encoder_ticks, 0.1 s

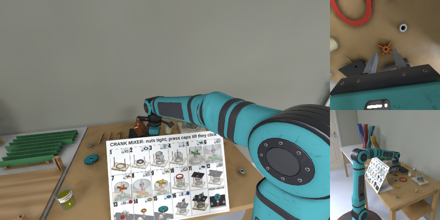R joints -35 3 107 0 69 -54, 567 347 856, 0 -1 -100, -100 2 0, 42. Base. Camera -67 252 1393, 88 6 -47, 7 -100 -1
1654,2088,3265,2043,2838,1433,42,0,0,2048

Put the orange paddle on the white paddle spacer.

1650,2089,3270,2043,2834,1433,42,0,0,2048
